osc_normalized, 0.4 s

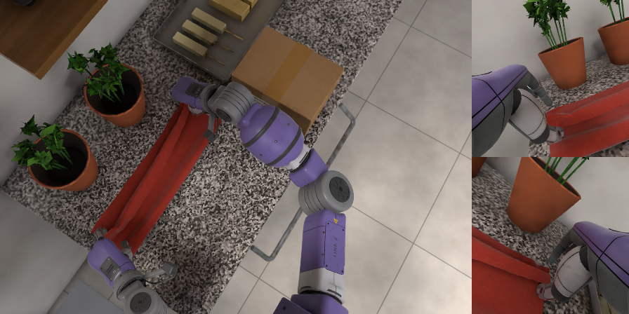R 611 -506 22, 21 -3 -98, 98 1 21, 24, tips 15 20 124, 15 74 125, 6 43 74, -10 40 66. L 552 -140 44, 40 -27 -87, -91 -3 -41, 24, tips 15 -19 125, 15 -75 126, 6 -43 74, -10 -40 66. Camera 264 -212 1023, 15 -24 -96, -84 -54 0

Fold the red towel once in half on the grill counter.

[0.027, 0.003, 0.038, 0.004, -0.176, 0.003, 0.50, 0.000, 0.000, 0.000, 0.000, 0.000, 0.000, 0.000, 0.000, 0.000, 0.000, 0.000, 0.000, 0.000, 0.000, 0.000, 0.000, 0.000, 0.000, 0.49, 0.000, 0.000, 0.000, 0.000, 0.000, 0.000, 0.000, 0.000, 0.000, 0.000, 0.000, 0.000]
